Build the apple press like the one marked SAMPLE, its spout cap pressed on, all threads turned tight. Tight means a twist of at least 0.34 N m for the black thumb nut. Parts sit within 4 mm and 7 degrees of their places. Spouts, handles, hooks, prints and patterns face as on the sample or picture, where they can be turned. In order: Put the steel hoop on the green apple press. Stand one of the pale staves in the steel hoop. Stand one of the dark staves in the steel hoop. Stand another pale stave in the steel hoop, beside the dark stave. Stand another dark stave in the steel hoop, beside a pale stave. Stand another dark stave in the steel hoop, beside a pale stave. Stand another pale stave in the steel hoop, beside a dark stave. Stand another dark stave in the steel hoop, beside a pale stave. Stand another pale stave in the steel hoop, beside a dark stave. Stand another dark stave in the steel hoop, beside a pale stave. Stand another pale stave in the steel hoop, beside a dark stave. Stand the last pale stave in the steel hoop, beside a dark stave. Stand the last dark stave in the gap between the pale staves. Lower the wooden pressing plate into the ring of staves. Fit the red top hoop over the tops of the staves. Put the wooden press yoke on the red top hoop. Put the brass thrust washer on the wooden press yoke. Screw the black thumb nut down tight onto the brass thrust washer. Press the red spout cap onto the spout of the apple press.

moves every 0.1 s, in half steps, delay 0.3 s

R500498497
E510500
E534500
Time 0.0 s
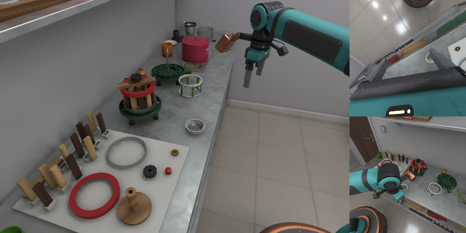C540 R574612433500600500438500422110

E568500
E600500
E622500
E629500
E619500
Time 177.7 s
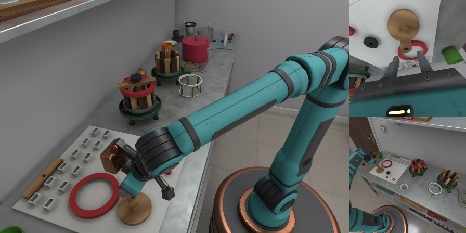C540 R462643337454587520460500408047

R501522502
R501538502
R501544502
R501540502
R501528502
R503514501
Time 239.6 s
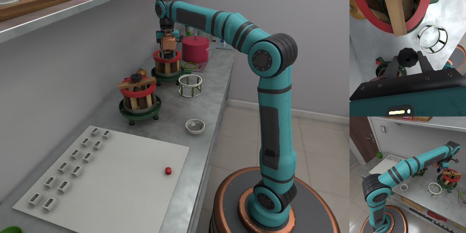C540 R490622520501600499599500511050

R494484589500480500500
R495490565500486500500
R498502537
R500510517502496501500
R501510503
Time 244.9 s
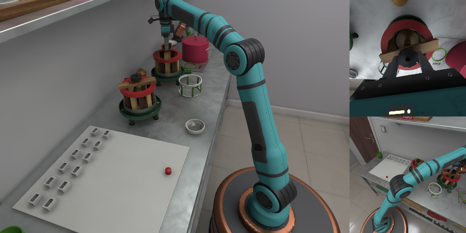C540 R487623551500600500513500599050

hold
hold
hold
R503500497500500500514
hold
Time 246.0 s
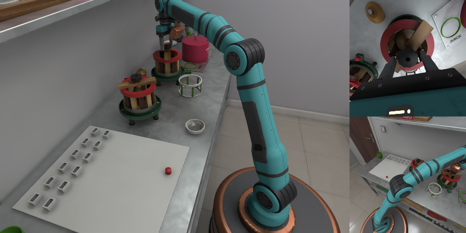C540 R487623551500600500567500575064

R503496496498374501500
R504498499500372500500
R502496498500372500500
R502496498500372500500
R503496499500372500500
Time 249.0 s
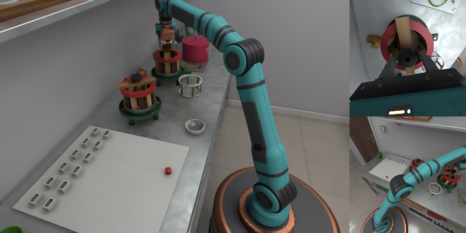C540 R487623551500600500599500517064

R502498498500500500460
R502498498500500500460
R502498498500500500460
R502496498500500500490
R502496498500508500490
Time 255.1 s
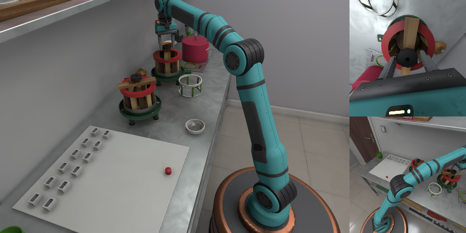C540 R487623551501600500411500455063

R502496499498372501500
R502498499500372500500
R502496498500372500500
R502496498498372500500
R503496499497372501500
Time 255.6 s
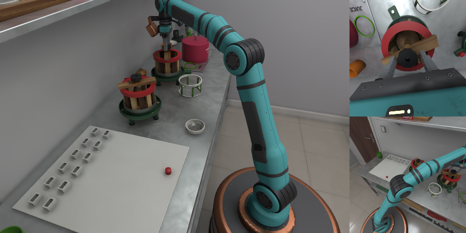C540 R487623551501600500490500400063

R503498499497372501500
R504498498499374502500
R503496498500374500500
R502496499500372500500
R502496499500396500500
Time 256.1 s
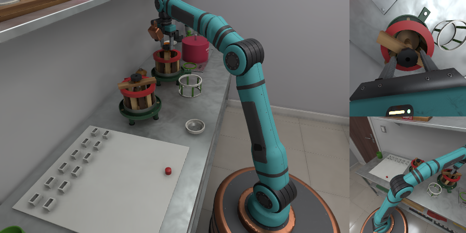C540 R487623551501600500579499439063

R502498500500440500500
R502498498500478500500
hold
hold
hold
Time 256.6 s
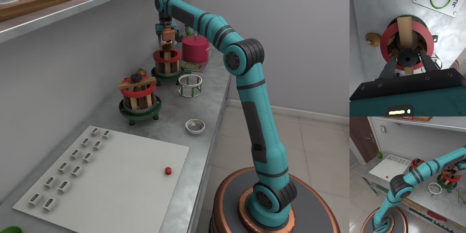C540 R487623551501600500598499520063

R502496498500500500460
R502496498500500500460
R502496498500500500460
R502496498500500500490
R502496498500524500490
R502496498500568500490
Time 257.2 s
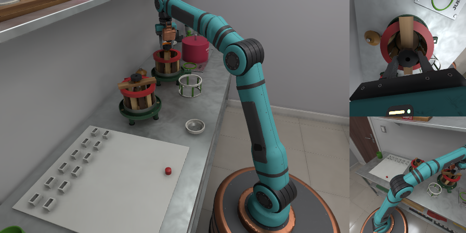C540 R487623551501600500598499522050

R502496498500606500500
R504496498502624500500
R504496498502626500500
R504496499502628499500
R503496498502628499500
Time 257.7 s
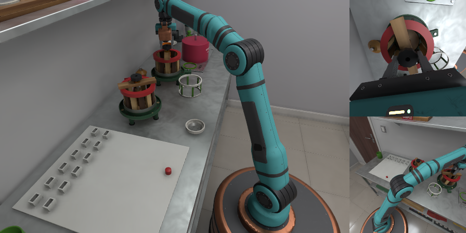C540 R487623551501600499599499487050

R503496497501628499500
R504496498501628498500
R504496497501628498500
R504496499500628498500
R504496498502626498500
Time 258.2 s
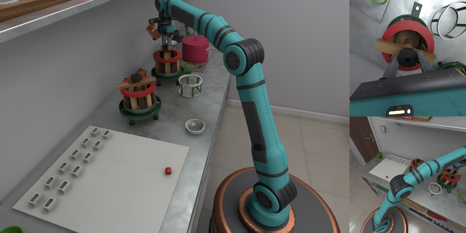C540 R487623551500600499542499409050

R504496497502626498500
R504496499501628497500
R503496498501628497500
R503496497500628497500
R504496498499628497500
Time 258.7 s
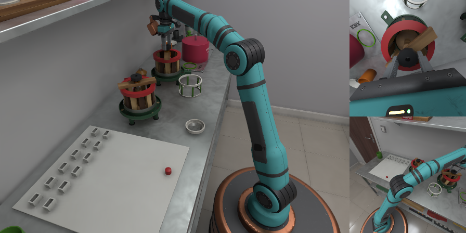C540 R487624551499600500446499416050

R503496497499628497500
R503496496498628498500
R504496498498628498500
R503496497500628498500
R503496497499628498500
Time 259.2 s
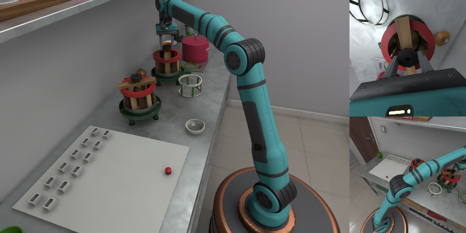C540 R487624551499600500400499501050

R503496498499628498500
R503496497499628499500
R504496498498626499500
R503496497498626499500
R502496498498628500500
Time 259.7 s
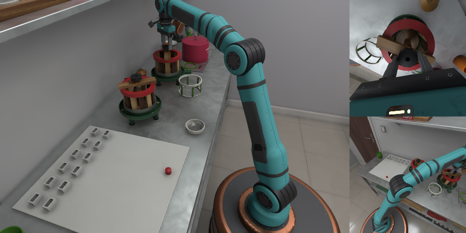C540 R487624551500600501448499585050

R502496498498628500500
R503496497500604500500
R504496498500560500500
hold
hold
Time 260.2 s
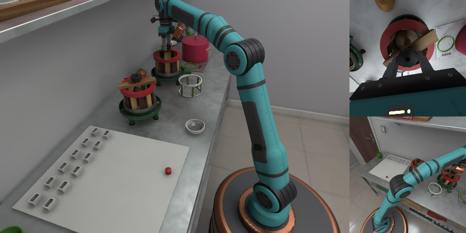C540 R487624551501600500544499590050

hold
R503496497499500501513
hold
hold
R501498499500500500500
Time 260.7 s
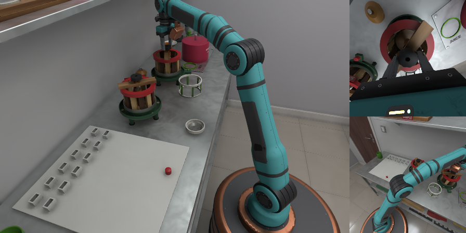C540 R487624551501600500566499575050

R501498499500494500500
R501496499500456500500
R502496499500412500500
R502496499500382500500
R504498498500374500500
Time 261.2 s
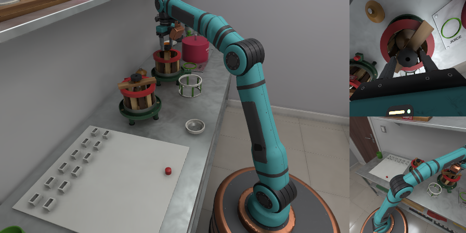C540 R487624551500600500564500577063

R504496499500372500500
R504496498500372500500
R502496498500372500500
R503498499499374502500
R503498499499374502500
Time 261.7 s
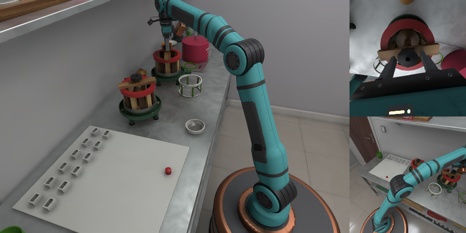C540 R487624551501600500478500598063

R503498500499372501500
R503496498500372500500
R503496496500372500500
R503496497500372500500
R502496498500372502500
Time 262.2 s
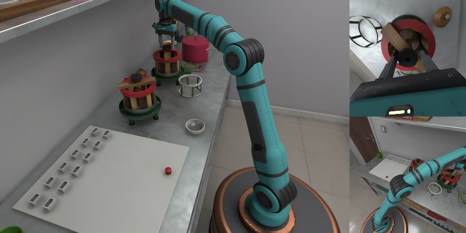C540 R487624551501600499406501533063

R502498500500372502500
R503496499499374502500
R503498499500374500500
R501496499500372500500
R503496498498372501500
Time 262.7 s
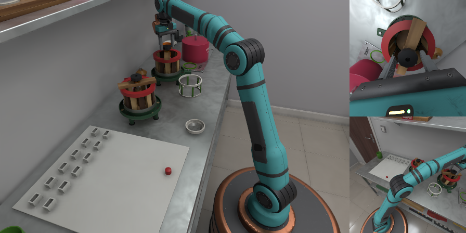C540 R487624551501600500422500438063

R504496498498372501500
R504498499498374500500
R502498498500372500500
R502498498500372500500
R503496499500372500500
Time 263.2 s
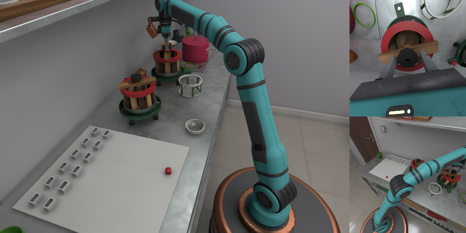C540 R487624551501600500511500401063

R503496500497374500500
R501498499497374500500
R502498499498372501500
R501496497500380500500
R504494497500416500500
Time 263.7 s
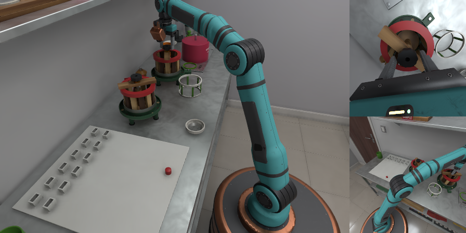C540 R487624551501600500590499456063

R502496498
hold
hold
R502496498500500500460
R502496498500500500460
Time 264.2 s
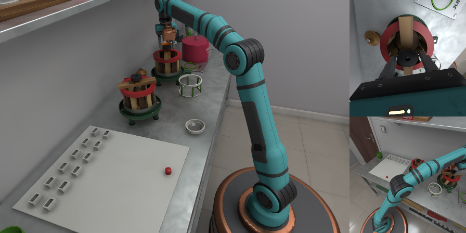C540 R487624551501600500598499522063

R502496498500500500460
R502496498500500500490
R502496498500508500490
R502498498502546500490
R502498498502588500500
R502498498502616500500
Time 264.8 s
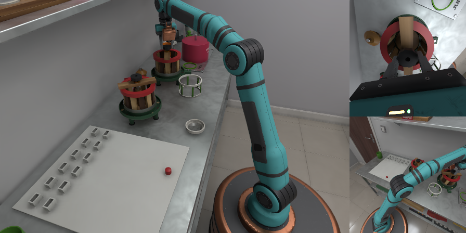C540 R487624551501600500598499522049

R504498498502626500500
R503498497502628500500
R504498498502628499500
R503498498502628499500
R504498498501628499500
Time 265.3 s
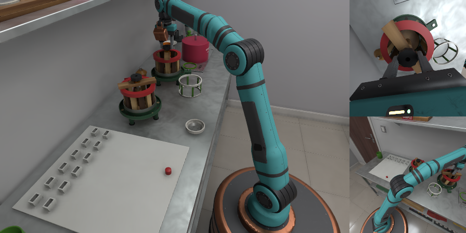C540 R487624551500600499591499459049

R504498498501628498500
R503498499501626498500
R502498498501626496500
R504498498502628496500
R503498497501628498500
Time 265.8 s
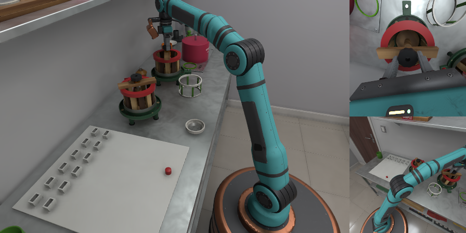C540 R487624551500600499513499401049

R504498498501628497500
R503498498500628497500
R504498498500628497500
R504498497499628497500
R503498497499628498500
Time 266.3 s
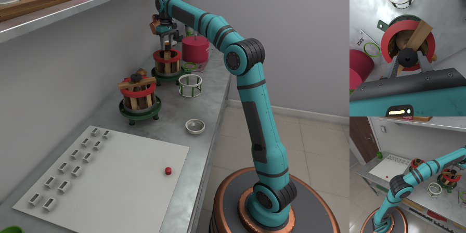C540 R487624551499600500423499436049

R504498498500628498500
R504498498500628498500
R503498497499628498500
R503498498499628498500
R503498497499626498500
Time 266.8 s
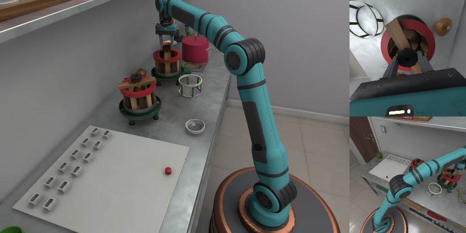C540 R487624551499600500405499531049

R504496498498626499500
R504496497498628499500
R503496497498628500500
R502496498498628500500
R504496497498620500500
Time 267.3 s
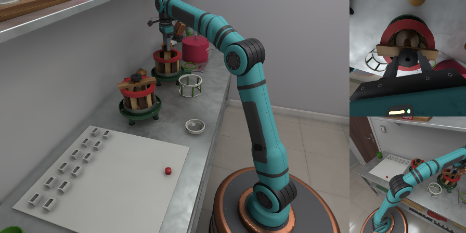C540 R487624551500600501475499597049

R503496497498584501500
R503496498
hold
hold
hold
